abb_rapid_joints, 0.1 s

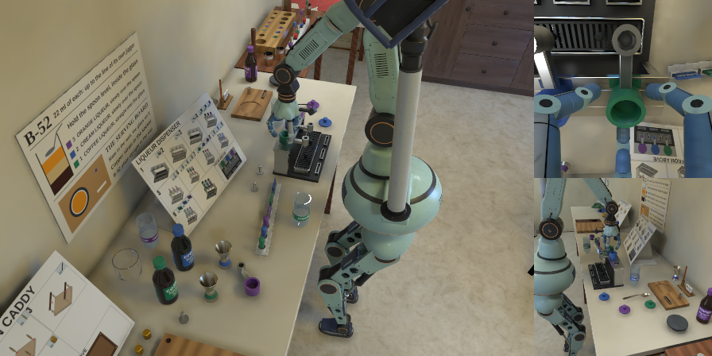R joints 7 2 134 3 38 -69, 307 -31 144, -1 2 -100, 50 86 1, 59, tips 0 -38 147, 33 19 147, -32 19 146. Torso joints 288. Base. Camera 43 1186 1094, 19 -71 -68, -96 -27 0
MoveAbsJ [6.5,1.8,134.2,3.0,37.7,-68.6], vmax, fine, tool0;
g_MoveTo 59.1;
Set_thumb [0.0,-37.5,146.8];
Set_index [32.6,18.8,146.7];
Set_middle [-32.4,19.0,146.2];
Set_torso [288.0];
Set_base [0.0,0.0,0.0];

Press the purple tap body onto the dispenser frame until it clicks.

MoveAbsJ [6.1,-0.9,133.2,2.7,41.4,-68.3], vmax, fine, tool0;
g_MoveTo 64.9;
Set_thumb [0.0,-40.5,146.8];
Set_index [34.7,20.7,146.8];
Set_middle [-35.4,20.0,147.2];
Set_base [-0.2,0.1,0.0];
